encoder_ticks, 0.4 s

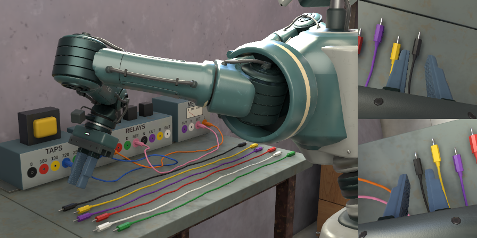R joints 107 35 -123 101 -95 91 -27, 460 -265 843, 1 -49 -87, -100 -1 -1, 23. L joints 107 46 -123 103 -101 92 -33, 455 335 841, 0 50 -87, 100 1 1, 23. Torso joints 306. Base. Camera -443 943 1253, 67 -70 -24, -72 -69 0
3260,2444,654,3202,971,3086,1743,23,3262,2569,646,3225,904,3092,1673,23,306,0,0,2048

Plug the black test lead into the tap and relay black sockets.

3249,2447,648,3199,960,3076,1742,23,3250,2570,641,3219,893,3080,1670,23,306,0,0,2048
